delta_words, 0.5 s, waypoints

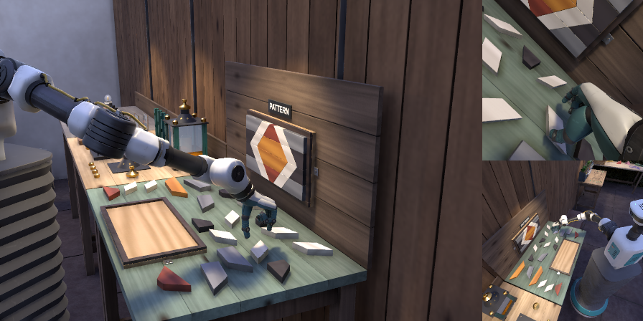R 43 557 1259, 1 100 2, 82 -2 58, 41, tips 15 8 125, 15 85 125, 6 43 75, -10 40 67, -21 39 60. Base. Camera 622, 0 27 96, 100 1 0

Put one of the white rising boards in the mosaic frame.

R left 1 away 2 tipaway 0 open 1t500500500i500500500m500500500r500500500l500500500 B518453582
